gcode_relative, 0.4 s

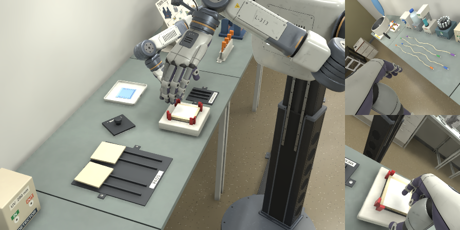R 202 -420 110, -7 0 -100, -20 98 2, 41, tips 15 8 124, 15 85 125, 6 44 74, -10 40 66, -21 39 60. L 625 -14 517, 0 0 -100, -100 0 0, 96, tips 15 12 123, 21 -106 124, 4 -106 125, -13 -107 122, -28 -104 102. Base. Camera 1282 550 1051, -60 -54 -58, -66 75 -2

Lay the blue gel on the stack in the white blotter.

T1 G91 G1 X6.1 Y-93.6 Z0.1 A-0.2 B-1.2 C-22.3 S35.5
T1 M100 (thumb) 0.0 0.4 0.0
T1 M100 (index) 0.1 -1.7 0.1
T1 M100 (middle) 1.0 0.3 0.2
T1 M100 (ring) -0.1 -0.1 -1.6
T1 M100 (little) -0.2 1.0 0.2
